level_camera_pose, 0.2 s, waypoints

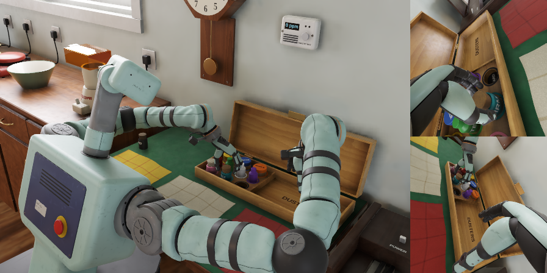R 232 530 827, 0 100 0, -5 0 100, 81, tips 13 -10 103, 18 89 104, 3 90 105. L 75 673 1103, 0 100 0, -96 0 27, 43, tips 12 -12 104, 18 -67 105, 3 -67 105. Base. Camera 733, 0 45 89, 100 0 0
R558633457500600500495500600081t500500500i500500500m500500500 L519668526500600500404500527043t500500500i500500500m500500500 B500500500

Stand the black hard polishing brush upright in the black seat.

L519663526500600500404500527043
